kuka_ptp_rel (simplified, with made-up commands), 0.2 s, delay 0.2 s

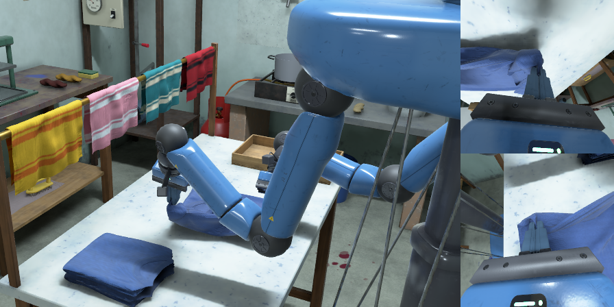R joints -42 29 71 48 -109 89, 337 224 74, -62 39 -68, 55 83 -3, 3. L joints 46 8 119 21 -111 -68, 421 462 107, 41 -6 -91, 50 85 16, 5. Torso joints 641. Base. Camera -790 598 759, 90 -21 -39, -21 -98 5

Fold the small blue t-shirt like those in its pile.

R: PTP_REL {A1 -0.17, A2 -0.29, A3 -0.36, A4 0.88, A5 0.63, A6 -0.27}
R: GRIP(0.3)
L: PTP_REL {A1 2.65, A2 -0.40, A3 -2.48, A4 0.11, A5 0.65, A6 -3.43}
L: GRIP(6.3)
